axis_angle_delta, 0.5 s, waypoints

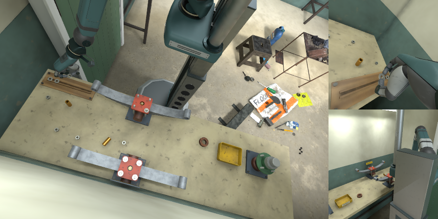R 516 390 117, 1 1 -100, 77 63 1, 9, tips 18 30 107, 18 63 108, 7 45 62. Base. Camera 112 741 866, -9 -41 -91, -95 -24 21

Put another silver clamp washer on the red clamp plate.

position: -13.2 -0.2 9.7; rotation: -0.03 0.07 1.00 9.3; gripper: 0.0; thumb: 0.0 0.5 -0.2; index: 0.1 -0.6 -0.3; middle: 0.0 0.0 0.0
base: 0.0 0.0 0.0
